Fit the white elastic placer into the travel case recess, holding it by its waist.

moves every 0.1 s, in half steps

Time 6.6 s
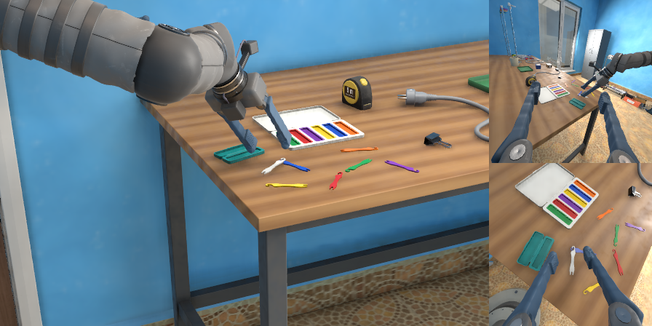C523 R505646609539582541590476463055e469574501 L439602655595507470469506405124e302624650

hold
R500500500
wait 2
R514506507500500500460
R528514512500500500460
R538524518500500500460
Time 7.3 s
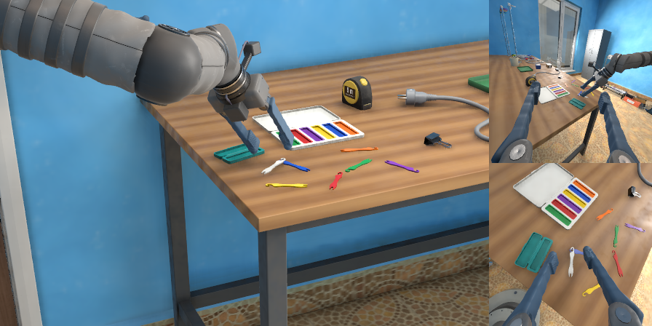C523 R507647610539582541590476463055e469574502 L439602655595507470469506405124e302624651

R536530517
R529530513501500498460
R516528508501500498474
R508522503
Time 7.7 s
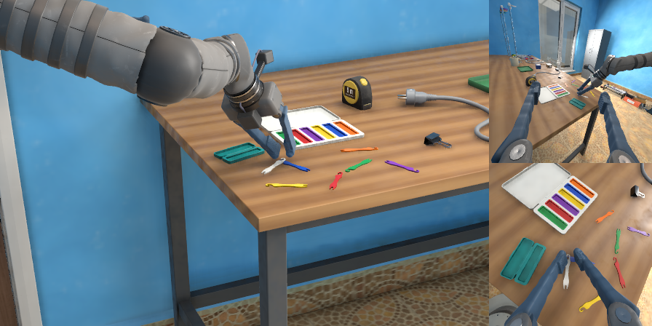C523 R512652612539582541590476463015e469576506 L439602655595507470469506405124e302624651

R502518501502502501500
R496512499505508504500
R492508499508518507500
R486508497511524510500
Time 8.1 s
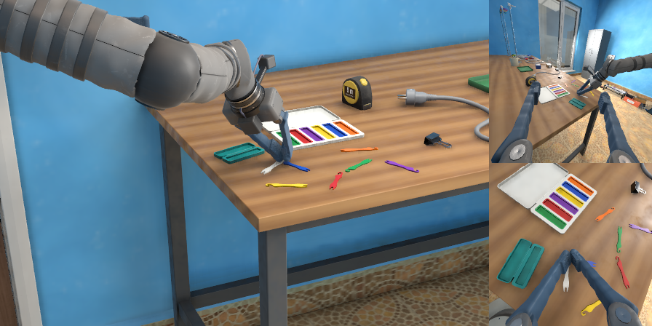C523 R512653612540582542589477460000e468578507 L439602655595507470469506405124e302624651

R482510498510528512500
R482510498512530513500
R482510498512530513500
R482510496512530513500
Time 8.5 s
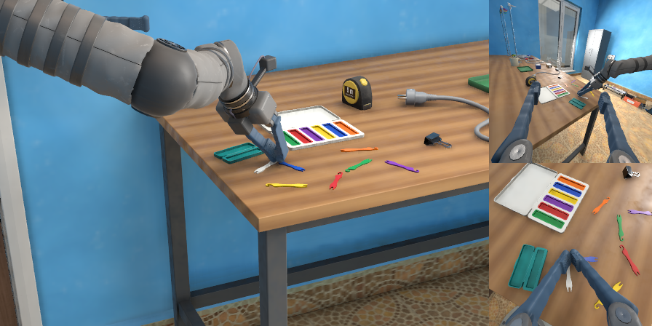C523 R510653612541582541582486445000e467580506 L439602655595507470469506405124e302624651

R480510497512530513500
R482510496510528512500
R484510497509526512500
R490510499506516508500
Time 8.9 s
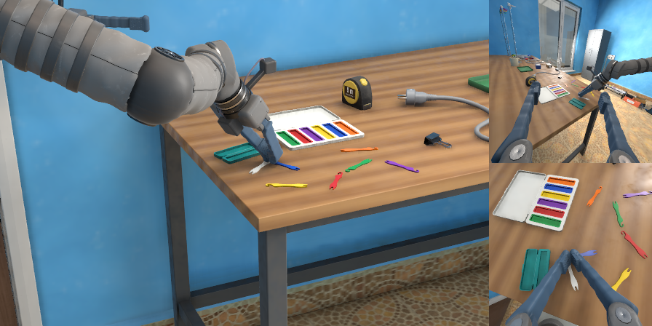C523 R507654612542582540571498429000e466583505 L439602655595507470469506405124e302624651

R492510499
hold
hold
hold
R496498499
